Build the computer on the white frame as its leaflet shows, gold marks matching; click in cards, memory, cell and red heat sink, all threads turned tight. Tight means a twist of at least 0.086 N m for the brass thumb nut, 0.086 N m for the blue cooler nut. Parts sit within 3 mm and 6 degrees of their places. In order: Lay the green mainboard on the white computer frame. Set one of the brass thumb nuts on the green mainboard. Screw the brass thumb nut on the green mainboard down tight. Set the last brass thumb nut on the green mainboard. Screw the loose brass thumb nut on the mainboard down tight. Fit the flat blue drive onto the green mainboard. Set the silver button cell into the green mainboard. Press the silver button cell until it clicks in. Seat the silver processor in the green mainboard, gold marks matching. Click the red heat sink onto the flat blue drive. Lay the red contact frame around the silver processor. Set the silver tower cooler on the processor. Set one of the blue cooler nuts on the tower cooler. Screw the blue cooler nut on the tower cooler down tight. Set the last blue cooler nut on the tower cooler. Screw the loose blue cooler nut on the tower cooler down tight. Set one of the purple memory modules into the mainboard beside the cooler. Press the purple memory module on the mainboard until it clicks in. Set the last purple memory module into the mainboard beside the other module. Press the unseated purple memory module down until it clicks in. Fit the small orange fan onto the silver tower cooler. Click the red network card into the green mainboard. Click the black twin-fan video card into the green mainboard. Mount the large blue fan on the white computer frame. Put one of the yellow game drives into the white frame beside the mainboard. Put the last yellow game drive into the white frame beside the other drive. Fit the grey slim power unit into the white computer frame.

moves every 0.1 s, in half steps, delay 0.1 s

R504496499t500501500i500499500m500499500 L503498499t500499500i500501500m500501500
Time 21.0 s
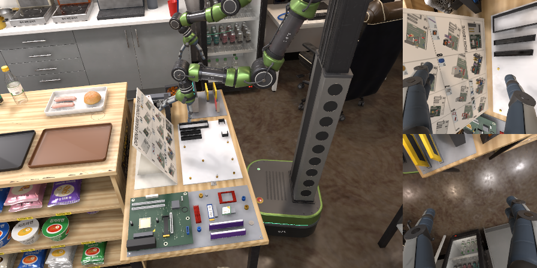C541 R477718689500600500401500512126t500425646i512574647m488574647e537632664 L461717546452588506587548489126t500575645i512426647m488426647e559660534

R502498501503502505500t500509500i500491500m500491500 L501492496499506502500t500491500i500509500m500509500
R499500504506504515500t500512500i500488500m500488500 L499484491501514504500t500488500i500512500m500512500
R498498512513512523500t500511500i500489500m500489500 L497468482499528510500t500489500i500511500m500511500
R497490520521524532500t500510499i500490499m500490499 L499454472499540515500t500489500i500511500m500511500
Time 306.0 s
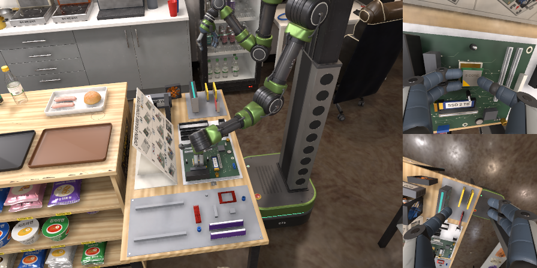C541 R503690666500600500586500550065t500458645i512540646m488540646e577694653 L486755506493599515489485598024t500521629i512480631m488480631e565687523

L501498498
hold
L501498498
hold
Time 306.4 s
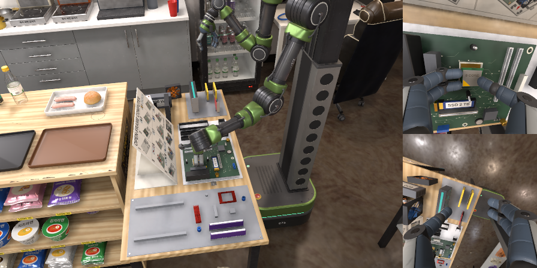C541 R503690666500600500586500550065t500458645i512540646m488540646e577694653 L486755506494599514489485598024t500521629i512480631m488480631e565687523

hold
L502500497
L502500497497500501500
L501502494
L503506495
L503510495t500496497m500500501
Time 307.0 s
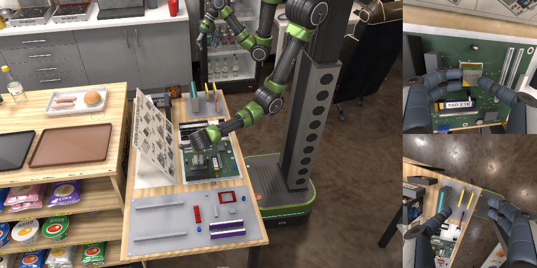C541 R503690666500600500586500550065t500458645i512540646m488540646e577694653 L486755505494599513489486598024t500521630i512480631m488481631e565687524

L501500498
L502498497
hold
hold
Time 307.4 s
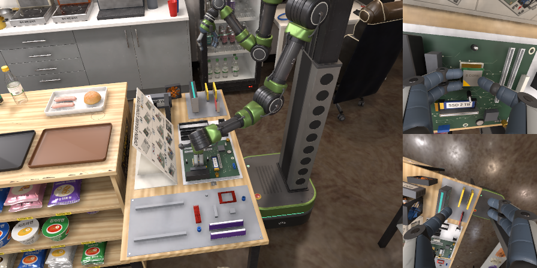C541 R503690667500600500586500550065t500458645i512540646m488540646e577694653 L486755505494599512489487599024t500521629i512480631m488481631e565687524

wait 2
L502498497
L502496497
L503496495503500499500
L502496497504500500500
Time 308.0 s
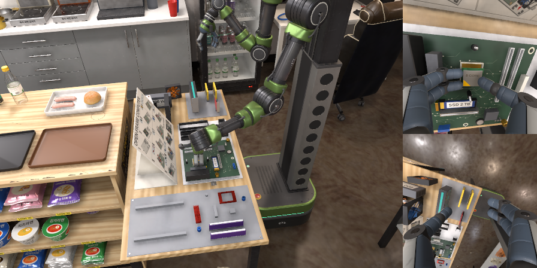C541 R503690666500600500586500550065t500458645i512540646m488540646e577694653 L486755505494599513489487598024t500521629i512480631m488481631e565687524

L502498497
hold
hold
L499500497
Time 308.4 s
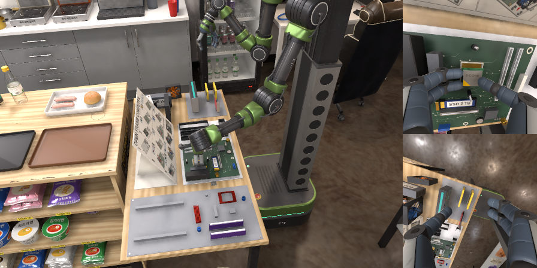C541 R503690666500600500586500550065t500458645i512540646m488540646e577694653 L486755505494599514489485598024t500521629i512480631m488481631e564687523

L496502500499502497500
L494506501500502496500
L496510500m500500499
L501500498500500500500
L501496498
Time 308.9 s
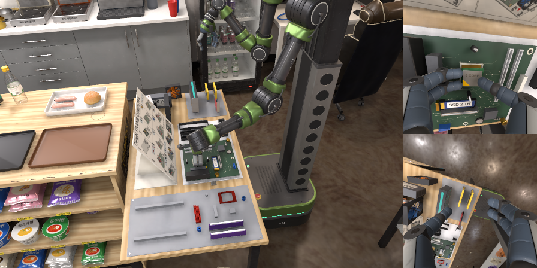C541 R503690666500600500586500550065t500458645i512540646m488540646e577694653 L485755505496599514489486598024t500521629i512480631m488481631e563686523

hold
hold
hold
hold
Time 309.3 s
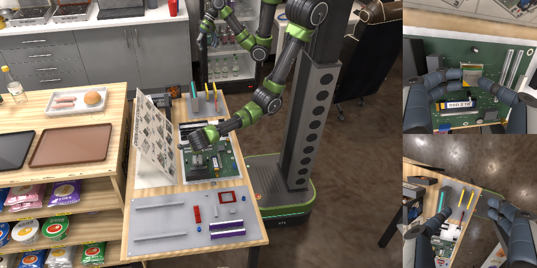C541 R502690666500600500586500550065t500458645i512540646m488540646e577694653 L485755505495599514489486598024t500521628i512480631m488480631e563687523

hold
L501502503502502497500
L500504504
L500506504
L501508503
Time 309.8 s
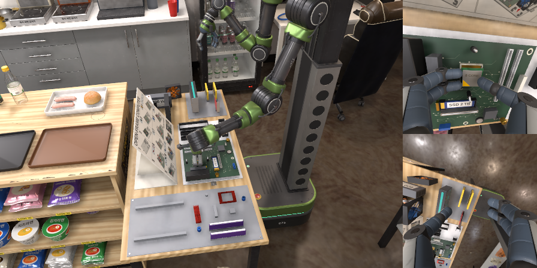C541 R503690666500600500586500550065t500458645i512540646m488540646e577694653 L485755505496599514490486598024t500521628i512480631m488480631e562686523

L502510501
L503514499
L503516499
L503498499
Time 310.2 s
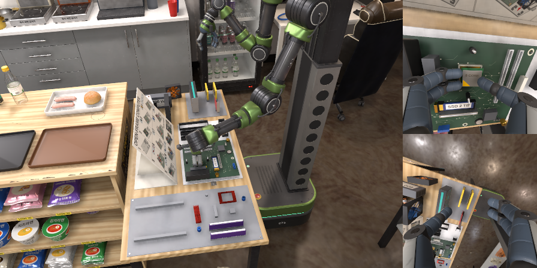C541 R503690666500600500586500550065t500458645i512540646m488540646e577694653 L484756506497599514490486598024t500521628i512480631m488480631e562686523

hold
L502494497
L502496497
hold
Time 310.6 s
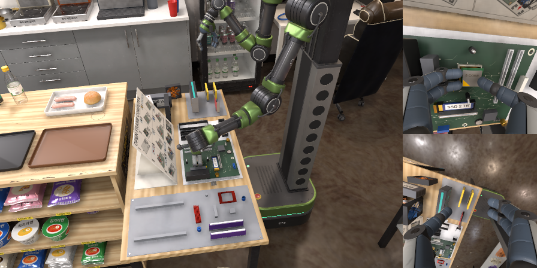C541 R502690666500600500586500550065t500458645i512540646m488540646e577694653 L484756506497599514490486598024t500521628i512480631m488480631e562686523

hold
L504494498
L504490498
L505490496t500497499m500502499
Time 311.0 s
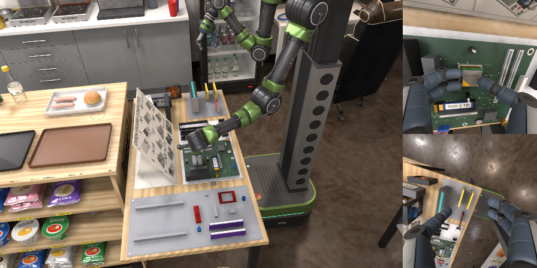C541 R503690666500600500586500550065t500458645i512540646m488540646e577694653 L485756506497599514490485598024t500521628i512480631m488480631e562686523

hold
L502496497499498502500
hold
hold
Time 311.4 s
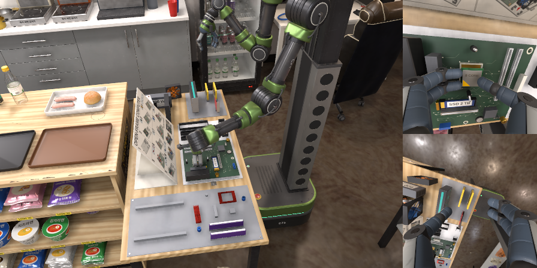C541 R503690666500600500586500550065t500458645i512540646m488540646e577694653 L485755505496599514489485598024t500521628i512479631m488480631e563686523

L502498501500500500500
hold
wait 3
L506500501499500502500
L511500505496500502500
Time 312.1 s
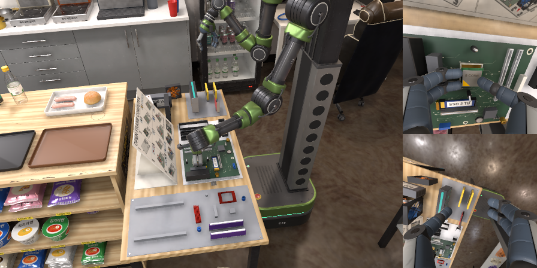C541 R503690666500600500586500550065t500458645i512540646m488540646e577694653 L485754505496599514489486598024t500521628i512480631m488480631e563686523

L513502506
L510506506
L505508503
L503512502
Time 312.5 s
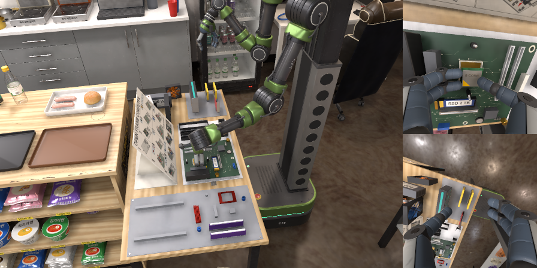C541 R503690666500600500586500550065t500458645i512540646m488540646e577694653 L486755506495599512489487599024t500521628i512480631m488480631e565687524

L502512501
L503498499
hold
hold
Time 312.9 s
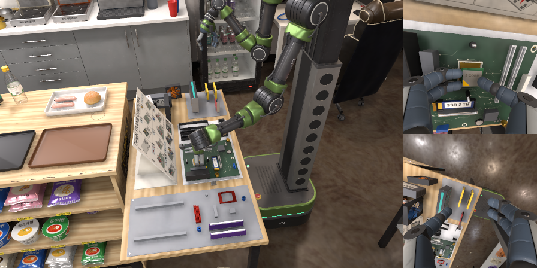C541 R503690666500600500586500550065t500458645i512540646m488540646e577694653 L487756506495599512489488599024t500521629i512480631m488480630e565687524

L501496498
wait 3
L501500498
L501502498499498502500
L501506498
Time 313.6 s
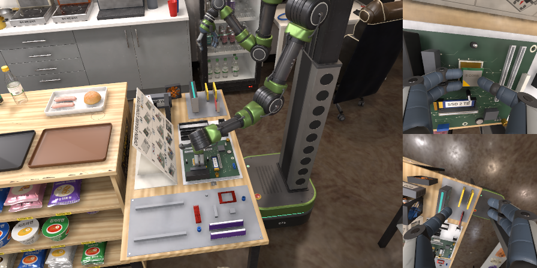C541 R503690666500600500586500550065t500458645i512540646m488540646e577694653 L486756506495599512489487599024t500521629i512480631m488480630e565687524

L503510499
L503514499500500500500
L501498498
hold
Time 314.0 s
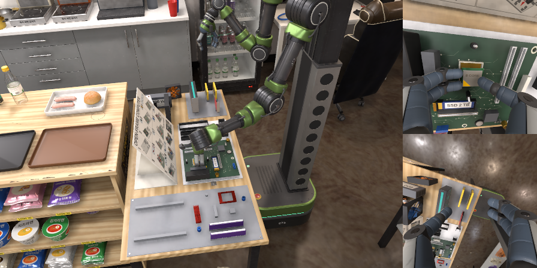C541 R503690666500600500586500550065t500458645i512540646m488540646e577694653 L486756506495599511488488599024t500521629i512480630m488481630e565688524

L502494497
hold
hold
hold
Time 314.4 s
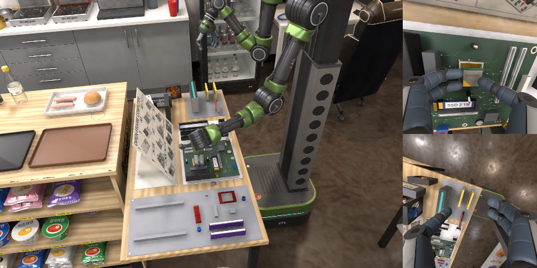C541 R502690666500600500586500550065t500458645i512540646m488540646e577694653 L486756506495599511488488599024t500521629i512480630m488481630e565688524

L503496499
L503492499
hold
L504494500501500498500
hold
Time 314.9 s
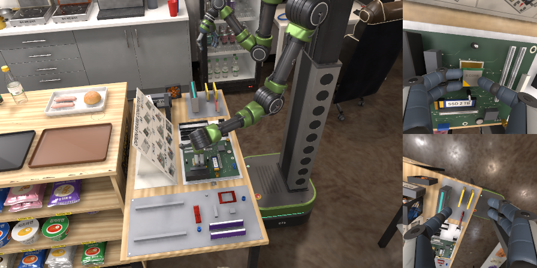C541 R503690666500600500586500550065t500458645i512540646m488540646e577694653 L486755506495599512488488599024t500521629i512480631m488480630e565688524

hold
hold
L498500503493502500500
L495502504485502498500
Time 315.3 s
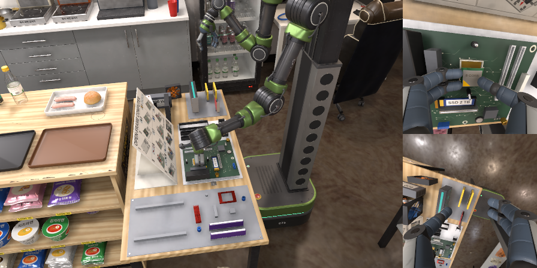C541 R503690666500600500586500550065t500458645i512540646m488540646e577694653 L487755506496599512488488599024t500521629i512480631m488480630e565688524

L497502505478500498500
L498502503475500499500
L502504504479500499500
L502502501486500501500
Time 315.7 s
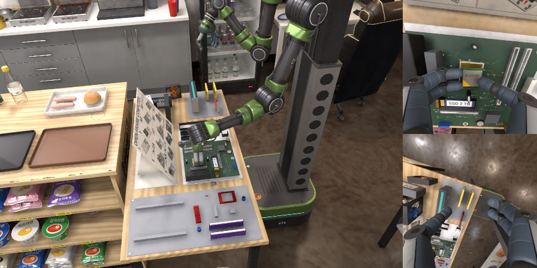C541 R503690666500600500586500550065t500458645i512540646m488540646e577694653 L486756506497600500489500599024t500521629i512480631m488480630e566688527

L502502501493500500500
hold
hold
hold
hold
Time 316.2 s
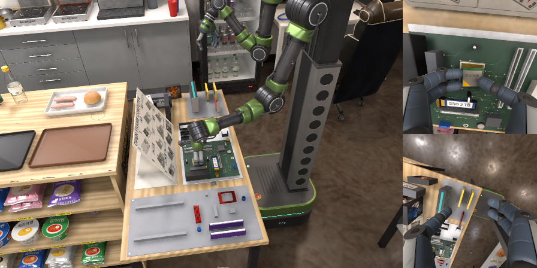C541 R503690666500600500586500550065t500458645i512540646m488540646e577694653 L486756506497600495489504599024t500521629i512480631m488480630e567689528

L500500500
L498500499498500499500
L498504499
L500506500
L501506498
L503506499
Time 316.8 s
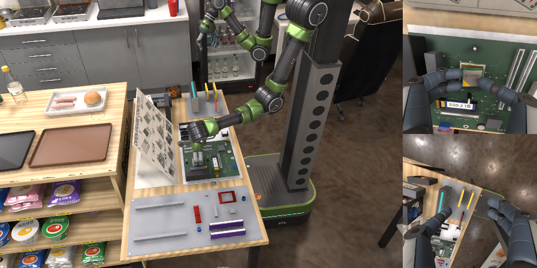C541 R503690666500600500586500550065t500458645i512540646m488540646e577694653 L486757506498600495489505599024t500521629i512480631m488480630e566689528

L503504499
L502504501
L502504501t500497500i500502499
hold
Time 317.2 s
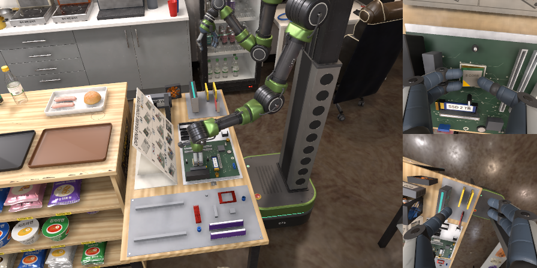C541 R503690666500600500586500550065t500458645i512540646m488540646e577694653 L486758506498600494489505599024t500521629i512480631m488480630e566689528

L502502501
L502504501
L502498501
hold
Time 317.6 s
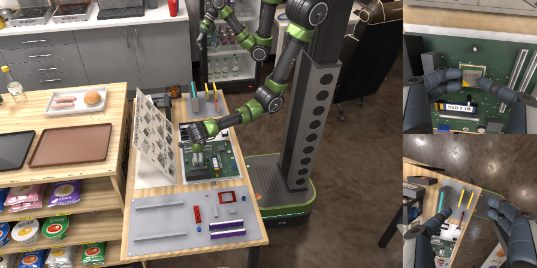C541 R503690666500600500586500550065t500458645i512540646m488540646e577694653 L486758506498600495489505599024t500521629i512480631m488480630e566688528

hold
hold
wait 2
Lt500498499
L501500498t500499500i500501500m500501500
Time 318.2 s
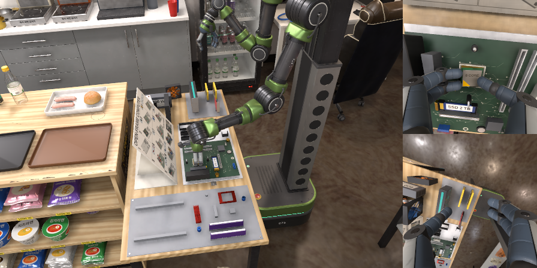C541 R503690666500600500586500550065t500458645i512540646m488540646e577694653 L486758506498600495489505599024t500521630i512480631m488480630e566689528

Lt500501500i500499500m500499500
Lt500502500i500498500m500498500
Lt500504500i500496500m500496500
Lt500504500i500497500m500497500
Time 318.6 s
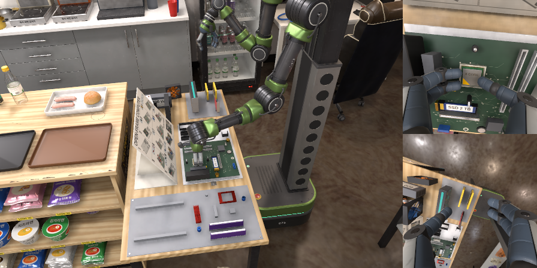C541 R503690666500600500586500550065t500458645i512540646m488540646e577694653 L486758506498600495489505599026t500522630i512479631m488479630e566688528

hold
Li500498500m500497500
Li500498500
Lt500501500i500497500m500497501
hold
L503494499i500497501m500497501
L503486499m500497501
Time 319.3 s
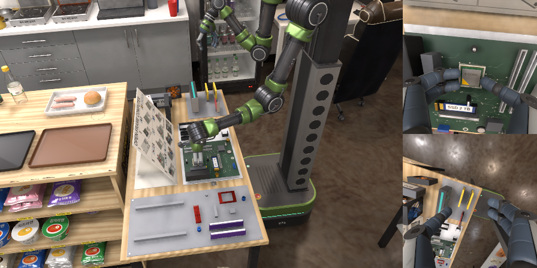C541 R503690666500600500586500550065t500458645i512540646m488540646e577694653 L485758506498600494489505599032t500526630i512477630m488477630e566688528

L503482499m500497501
L501482498
Li500501500m500501500
L502492501t500499500
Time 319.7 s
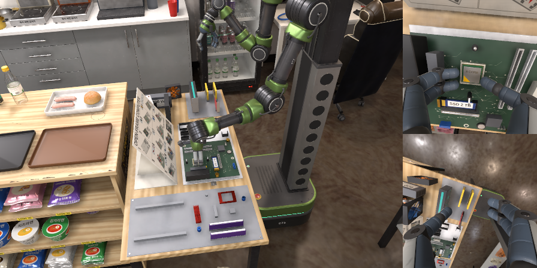C541 R503690666500600500586500550065t500458645i512540646m488540646e577694653 L486756506498600494489505599034t500526630i512475631m488475631e567689528

L502496501
hold
hold
L502486497500490500500t500501500i500499500m500499500
L501472487500480500500
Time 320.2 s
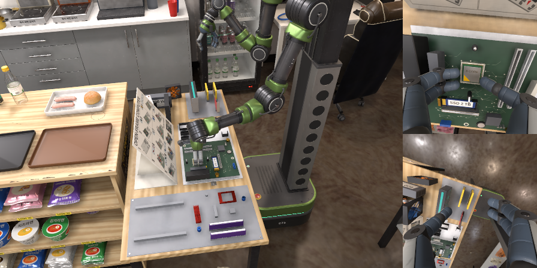C541 R503690666500600500586500550065t500458645i512540646m488540646e577694653 L486755506498600494489505599032t500525630i512476631m488476631e567689528

L501464463501466503500
L501464437501454503500
L502472409502440501500
L501482391502432501500
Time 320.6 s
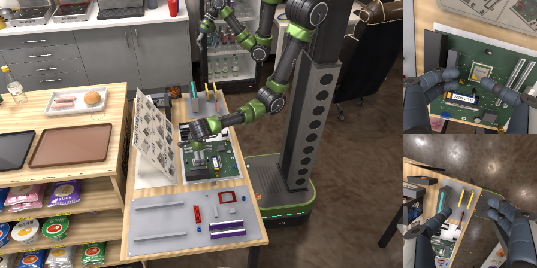C541 R503690666500600500586500550065t500458645i512540646m488540646e577694653 L485750499498600494469505595034t500526630i512475631m488475631e568689527

L502490379503426502500
L501496376503424502500
L502496374502424501500
L502498374502424501500
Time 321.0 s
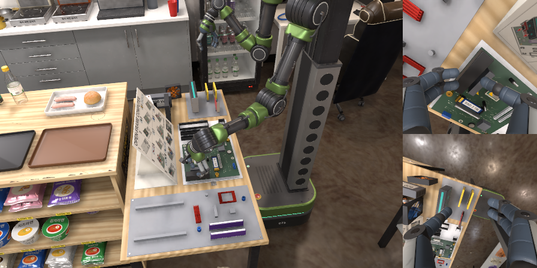C541 R503690666500600500586500550065t500458645i512540646m488540646e577694653 L486749479500600496432502573034t500526630i512475631m488475631e567687521

L502498374501424503500
L500498373501424503500
L501500376501426503500
L500502378502426501500
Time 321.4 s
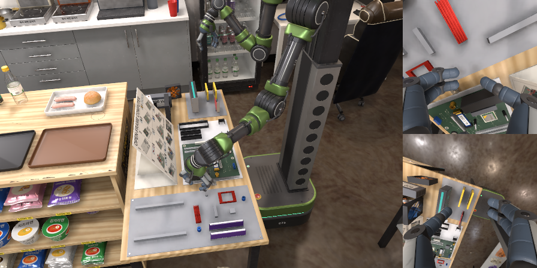C541 R503690666500600500586500550065t500458645i512540646m488540646e577694653 L486749458500600498407501537034t500526630i512475631m488475631e564684513

L501510391502432501500
L501520407499440502500
L502528436499454502500
L502530459499464502500
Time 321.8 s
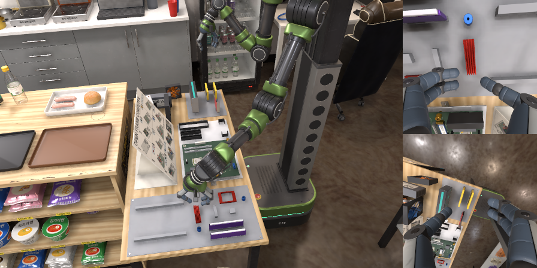C541 R503690666500600500586500550065t500458645i512540646m488540646e577694653 L486751439500600500400500499034t500526630i512475631m488475631e560679504

L503526480499476502500
L501518491499486502500
hold
hold
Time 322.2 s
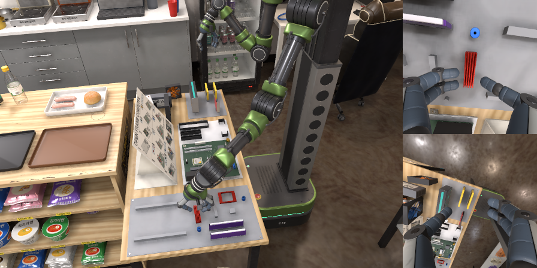C541 R503690666500600500586500550065t500458645i512540646m488540646e577694653 L486756435500600500401500485034t500526630i512475631m488475631e559677501

L501500503498498499500
hold
hold
hold
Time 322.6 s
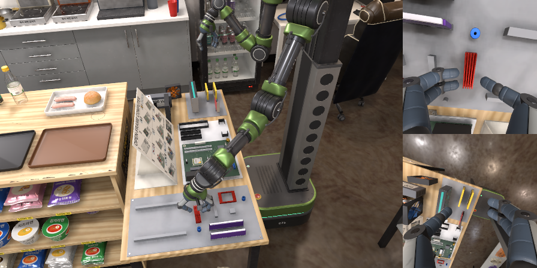C541 R503690666500600500586500550065t500458645i512540646m488540646e577694653 L486756435500600499401500484034t500526630i512475631m488475631e559677501

hold
hold
L502496504
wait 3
L503508502502502501500
L503516502
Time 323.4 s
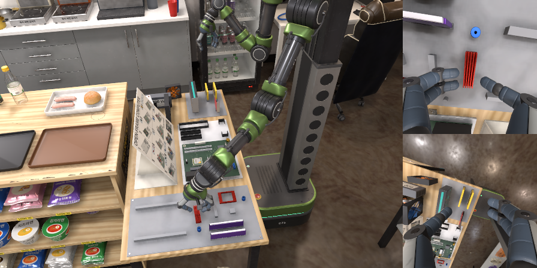C541 R503690666500600500586500550065t500458645i512540646m488540646e577694653 L486756436500600499401500484034t500526630i512475631m488475631e559677501

L503524502
L503524502
L503520502
L502512501
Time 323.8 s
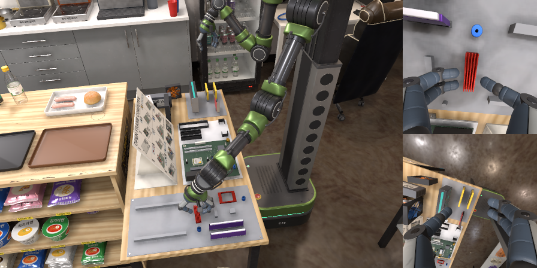C541 R503690666500600500586500550065t500458645i512540646m488540646e577694653 L486759436500600500401500485034t500526630i512475631m488475631e558676500

hold
hold
hold
Lt500496500i500505500m500505500
Lt500495500
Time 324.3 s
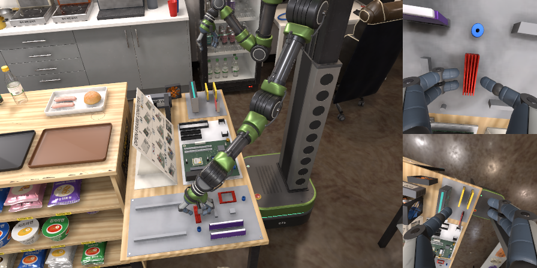C541 R503690666500600500586500550065t500458645i512540646m488540646e577694653 L486761436500600500401500485034t500526630i512475631m488475631e557675499

Lt500495500i500505500m500505500
Lt500495500i500506500m500505500
Lt500495500i500505500m500505500
Lt500495500i500506500m500505500
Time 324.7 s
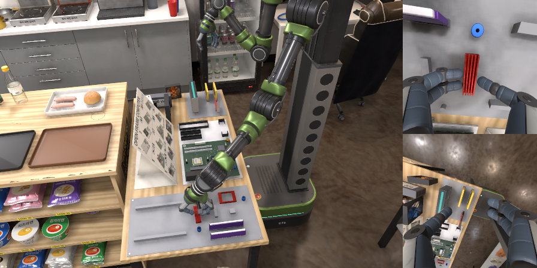C541 R503690666500600500586500550065t500458645i512540646m488540646e577694653 L486761436500600500401500485023t500520630i512481631m488481631e557675499

Lt500495500i500506500m500505500
Lt500495500i500506500m500505500
Lt500499499i500501499m500501499
Lt500498498i500502498m500502498
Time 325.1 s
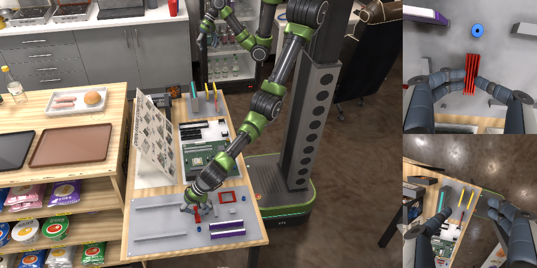C541 R503690666500600500586500550065t500458645i512540646m488540646e577694653 L486761436500600500401500485012t500515630i512486632m488485632e557675499

Lt500497497i500503497m500503497
L502500501t500496498m500503498
Lt500495498i500505498m500504498
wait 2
L502484504
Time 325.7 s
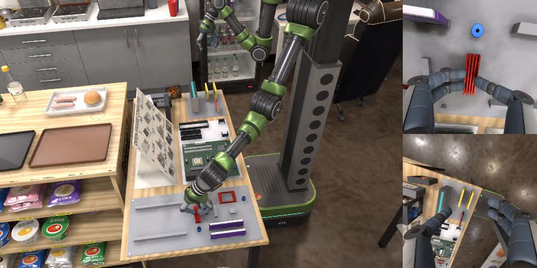C541 R503690666500600500586500550065t500458645i512540646m488540646e577694653 L486761436500600500401500485013t500515629i512486631m488485631e557675499

L504466509
L507444523500502500500
L514430542
L526432572
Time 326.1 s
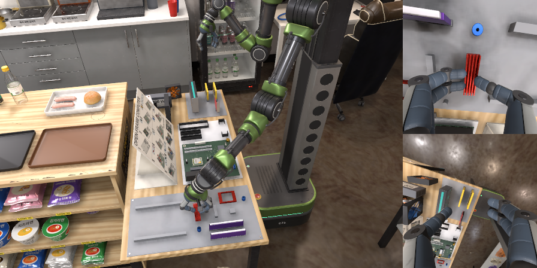C541 R502690666500600500586500550065t500458645i512540646m488540646e577694653 L486757437500600500401500485012t500515629i512486631m488486630e559678502

L534442598
L540460618
L542476627502502501500
L544488630
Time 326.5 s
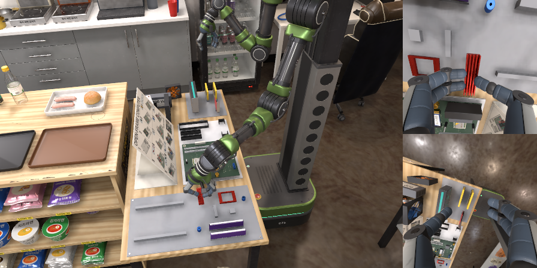C541 R503690666500600500586500550065t500458645i512540646m488540646e577694653 L491747451500600500401500486012t500515629i512486631m488486630e569687515

L544496630
L544498630
L544498630501502498500
L543500629
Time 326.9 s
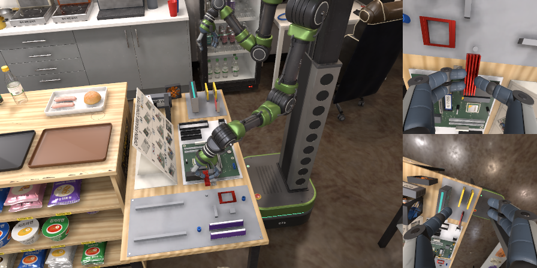C541 R503690666500600500586500550065t500458645i512540646m488540646e577694653 L497746473499600500401499487012t500515629i512486631m488486630e582692531

L543502625
L539512613
L535522596502502501500
L525532570
